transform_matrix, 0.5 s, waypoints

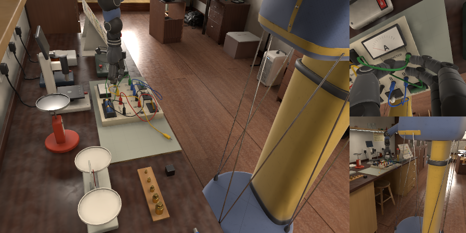R 704 -362 835, 0 1 -100, -35 -94 -1, 1, tips 0 -15 158, 15 13 160, -15 4 159. Base. Camera 733 730 1431, -24 -77 -59, -97 23 9
matrix: 0.939 -0.345 0.003 0.704 -0.345 -0.938 0.009 -0.362 -0.001 -0.009 -1.000 0.835; gripper: 0.001; thumb: 0.000 -0.015 0.158; index: 0.015 0.013 0.160; middle: -0.015 0.004 0.159
base: 0.000 0.000 0.000

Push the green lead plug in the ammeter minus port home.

matrix: 0.939 -0.345 0.003 0.705 -0.345 -0.939 0.009 -0.362 0.000 -0.009 -1.000 0.830; gripper: 0.000; thumb: 0.000 0.003 0.148; index: 0.015 -0.003 0.152; middle: -0.015 -0.007 0.152
